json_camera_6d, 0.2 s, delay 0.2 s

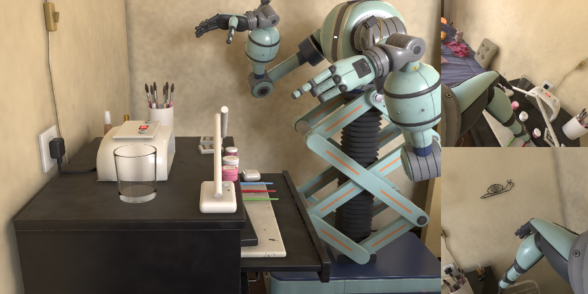R -23 -366 1391, -51 71 -49, -86 -41 30, 96, tips 15 -12 123, 21 106 124, 4 106 125, -13 107 122. L 179 -119 901, -75 39 53, 48 -24 85, 72, tips 15 12 123, 15 -105 124, 7 -44 75, -10 -40 66. Camera 439, 0 -96 -29
{"right": {"position": [-0.023, -0.366, 1.391], "rotation": [-0.013, -0.578, -0.816, -0.860, -0.409, 0.303], "gripper": 0.096, "thumb": [0.015, -0.012, 0.123], "index": [0.021, 0.106, 0.124], "middle": [0.004, 0.106, 0.125], "ring": [-0.013, 0.107, 0.122]}, "left": {"position": [0.179, -0.119, 0.901], "rotation": [-0.461, -0.888, 0.004, 0.475, -0.243, 0.846], "gripper": 0.072, "thumb": [0.015, 0.012, 0.123], "index": [0.015, -0.105, 0.124], "middle": [0.007, -0.044, 0.075], "ring": [-0.010, -0.040, 0.066]}}

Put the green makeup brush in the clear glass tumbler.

{"right": {"position": [-0.023, -0.366, 1.391], "rotation": [-0.012, -0.578, -0.816, -0.860, -0.410, 0.303], "gripper": 0.096, "thumb": [0.015, -0.012, 0.123], "index": [0.021, 0.106, 0.124], "middle": [0.004, 0.106, 0.125], "ring": [-0.013, 0.107, 0.122]}, "left": {"position": [0.178, -0.113, 0.904], "rotation": [-0.429, -0.898, 0.094, 0.524, -0.163, 0.836], "gripper": 0.059, "thumb": [0.015, 0.004, 0.124], "index": [0.015, -0.092, 0.125], "middle": [0.007, -0.044, 0.075], "ring": [-0.010, -0.040, 0.066]}}
